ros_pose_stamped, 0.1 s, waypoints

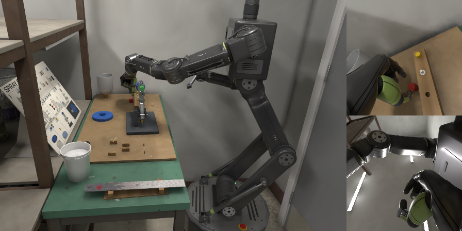R 290 -53 306, 64 30 70, -51 85 10, 5, tips 18 33 106, 18 62 108, 7 44 74, -10 40 66, -21 39 59. L 591 -88 74, -1 0 -100, -50 86 1, 19, tips 15 -23 125, 15 -71 125, 7 -43 74, -10 -40 66, -21 -39 59. Base. Camera 242 1243 534, 7 -91 -40, -99 -10 4
right_pose: {position: {x: 0.2903, y: -0.0532, z: 0.3055}, orientation: {x: -0.057, y: 0.381, z: 0.265, w: 0.884}}
right_gripper: {position: 0.0048}
right_thumb: {thumb_x: 0.0175, thumb_y: 0.0329, thumb_z: 0.1062}
right_index: {index_x: 0.0181, index_y: 0.0616, index_z: 0.1082}
right_middle: {middle_x: 0.0065, middle_y: 0.0440, middle_z: 0.0743}
right_ring: {ring_x: -0.0099, ring_y: 0.0400, ring_z: 0.0658}
right_little: {little_x: -0.0210, little_y: 0.0389, little_z: 0.0594}
left_pose: {position: {x: 0.5911, y: -0.0885, z: 0.0743}, orientation: {x: 0.261, y: -0.965, z: -0.003, w: 0.006}}
left_gripper: {position: 0.0193}
left_thumb: {thumb_x: 0.0148, thumb_y: -0.0228, thumb_z: 0.1247}
left_index: {index_x: 0.0153, index_y: -0.0711, index_z: 0.1253}
left_middle: {middle_x: 0.0065, middle_y: -0.0431, middle_z: 0.0736}
left_ring: {ring_x: -0.0097, ring_y: -0.0403, ring_z: 0.0661}
left_little: {little_x: -0.0215, little_y: -0.0389, little_z: 0.0595}
base: {forward: 0.0000, left: 0.0000, turn_left: 0.000}

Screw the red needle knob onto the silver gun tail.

right_pose: {position: {x: 0.2904, y: -0.0527, z: 0.3056}, orientation: {x: -0.057, y: 0.381, z: 0.264, w: 0.884}}
right_gripper: {position: 0.0051}
right_thumb: {thumb_x: 0.0180, thumb_y: 0.0327, thumb_z: 0.1063}
right_index: {index_x: 0.0180, index_y: 0.0620, index_z: 0.1082}
right_middle: {middle_x: 0.0065, middle_y: 0.0441, middle_z: 0.0745}
right_ring: {ring_x: -0.0099, ring_y: 0.0399, ring_z: 0.0649}
right_little: {little_x: -0.0207, little_y: 0.0389, little_z: 0.0595}
left_pose: {position: {x: 0.5969, y: -0.0866, z: 0.0458}, orientation: {x: 0.256, y: -0.967, z: -0.001, w: 0.009}}
left_gripper: {position: 0.0198}
left_thumb: {thumb_x: 0.0150, thumb_y: -0.0218, thumb_z: 0.1238}
left_index: {index_x: 0.0154, index_y: -0.0709, index_z: 0.1251}
left_middle: {middle_x: 0.0065, middle_y: -0.0432, middle_z: 0.0738}
left_little: {little_x: -0.0216, little_y: -0.0399, little_z: 0.0582}
base: {forward: -0.0004, left: -0.0005, turn_left: -0.001}
